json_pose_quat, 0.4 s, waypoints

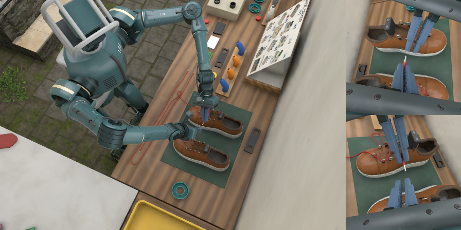R 537 -25 130, 38 56 -73, 91 -12 39, 8. L 548 34 145, 28 -54 -79, -92 8 -38, 4. Base. Camera 676 -530 1392, -20 38 -90, 90 43 -2
{"right": {"position": [0.537, -0.025, 0.130], "rotation": [0.067, -0.656, -0.660, -0.359], "gripper": 0.008}, "left": {"position": [0.548, 0.034, 0.145], "rotation": [0.069, 0.600, -0.733, 0.314], "gripper": 0.004}, "base": [0.000, 0.000, 0.000]}

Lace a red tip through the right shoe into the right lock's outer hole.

{"right": {"rotation": [0.066, -0.656, -0.660, -0.359], "gripper": 0.009}, "left": {"position": [0.559, 0.069, 0.237], "rotation": [0.075, 0.620, -0.699, 0.348], "gripper": 0.000}}
